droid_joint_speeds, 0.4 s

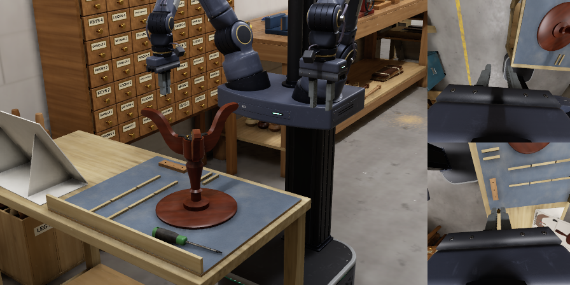R joints 11 17 11 117 -30 51 -68, 382 -252 305, -1 0 -100, 100 -4 -1, 8. L joints -3 17 -20 94 -15 65 -10, 439 356 378, 0 0 -100, 0 -100 0, 34. Torso joints 578. Base. Camera 1725 1027 848, -72 -58 -37, -62 79 -3

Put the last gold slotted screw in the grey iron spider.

[-0.34, 0.57, 0.44, -0.55, -0.22, 0.35, -1.08, 1.00, 0.00, -0.01, 0.00, 0.01, 0.00, 0.00, 0.00, 0.69, 0.000, 0.000, 0.000, 0.000]
